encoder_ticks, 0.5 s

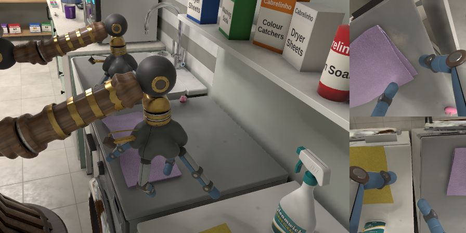R joints -87 -25 105 110 27 -110 -49, 521 -513 1001, 8 0 -100, 74 67 6, 61, tips 0 -41 179, 145 0 158, 0 40 179, -144 0 159. L joints -64 12 50 104 -11 -106 -61, 578 58 944, 8 0 -100, -30 95 -2, 61, tips 0 41 179, 146 0 158, 0 -40 179, -146 0 157. Torso joints 569. Camera 290 -1056 1540, 37 78 -51, 92 -38 8
1056,1762,3242,3304,2357,797,1489,61,0,-41,179,145,0,158,0,40,179,-144,0,159,1319,2188,2613,3226,1923,837,1348,61,0,41,179,146,0,158,0,-40,179,-146,0,157,569

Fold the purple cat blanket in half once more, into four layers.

1057,1763,3242,3305,2357,797,1489,61,0,-41,179,145,0,158,0,40,179,-146,0,157,1403,2256,2591,3158,1885,803,1093,62,0,40,179,146,0,157,0,-41,179,-145,0,158,568
